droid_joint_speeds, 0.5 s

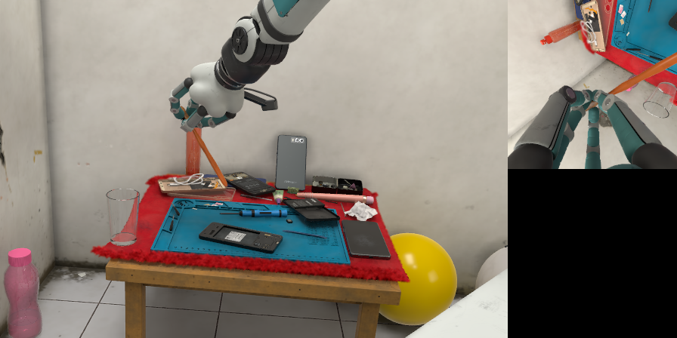R joints 7 32 98 1 -1 -99, 804 -96 222, 77 -10 -63, 4 99 -11, 19, tips 0 -11 146, 8 -1 149, 10 16 147, -11 20 147, -9 -3 151. Torso joints 157. Camera -4 525 460, 68 -66 -31, -68 -73 6

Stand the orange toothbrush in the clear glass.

[-0.22, 0.02, 0.20, 0.01, -0.88, 0.18, 0.98, 0.000, 0.000, 0.000, 0.000, 0.000, 0.000, 0.000, 0.000, 0.000, 0.000, 0.000, 0.000, 0.000, 0.000, 0.000, 0.000]
